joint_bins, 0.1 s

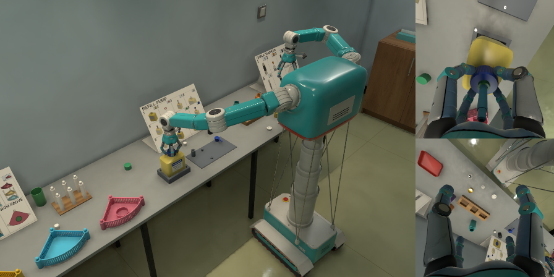R joints 87 50 -61 118 102 -97 -3, 360 -133 382, 0 1 -100, 0 100 1, 126, tips 0 -73 123, 72 0 123, 0 72 123, -72 0 123. L joints 33 77 -43 54 -90 75 -132, 401 690 156, 1 1 -100, -38 -92 -1, 45, tips 0 29 123, 31 0 123, 0 -29 123, -28 0 123. Torso joints 525. Base. Camera -981 1430 1396, 65 -47 -60, -60 -80 -3

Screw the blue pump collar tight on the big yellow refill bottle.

128 128 128 128 128 128 128 255 128 128 128 128 128 128 128 128 128 128 128 128 128 128 128 128 128 128 128 105 128 130 128 130 128 128 128 126 128 125 128 128 128 128 128 128
